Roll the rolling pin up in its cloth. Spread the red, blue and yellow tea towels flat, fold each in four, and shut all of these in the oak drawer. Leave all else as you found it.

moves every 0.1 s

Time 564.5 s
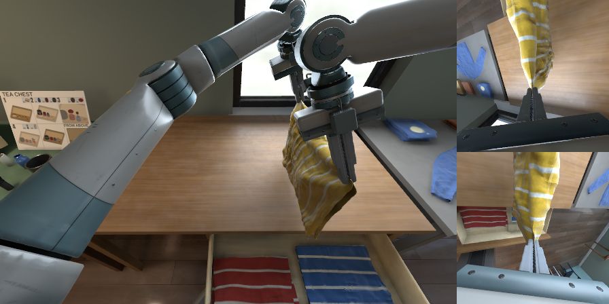C545 R563575303541584465590456499002e615500306 L564575389544589513410544501003e465541337 E500545

R519505493 L519505492501500496500
R514504495499500497500 L513504494
R508502497 L508502496
L503500498500500499500
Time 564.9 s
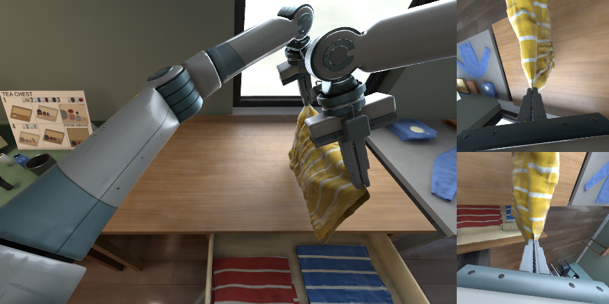C545 R569576302543583464588453499002e619500304 L570576388546587513412547502003e468543337 E500545

hold
hold
hold
hold
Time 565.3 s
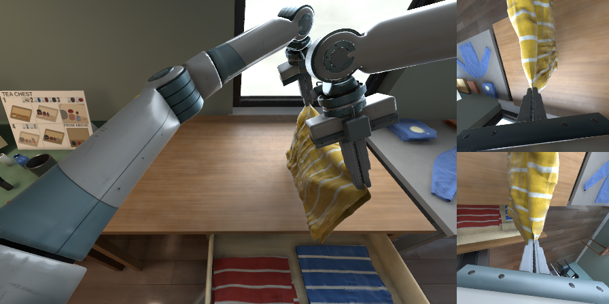C545 R570576302544582464588453499002e619500303 L570576388547587513412547501003e469543337 E500545

hold
R498499498
hold
hold
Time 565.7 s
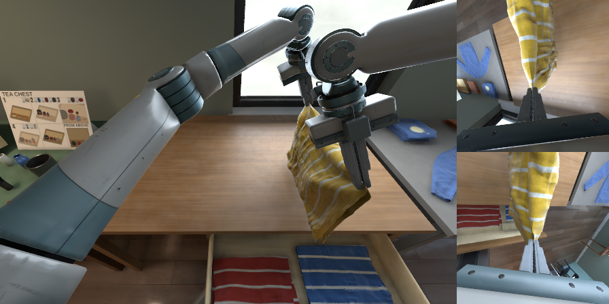C545 R569576301544582464588453499002e619500304 L570576388547587513412547501003e469543337 E500545

hold
hold
hold
hold
